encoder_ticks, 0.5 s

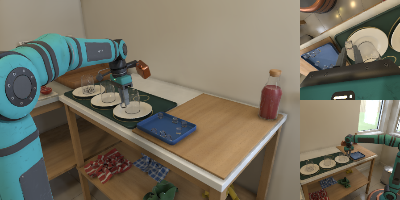R joints -23 -3 103 -6 79 43, 590 203 104, 6 -8 -99, 32 95 -6, 21. Camera -60 -451 500, 72 57 -40, 61 -79 -4
1784,2009,3221,1981,2943,2535,21

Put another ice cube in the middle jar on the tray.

1684,2131,3047,1986,3043,2563,18
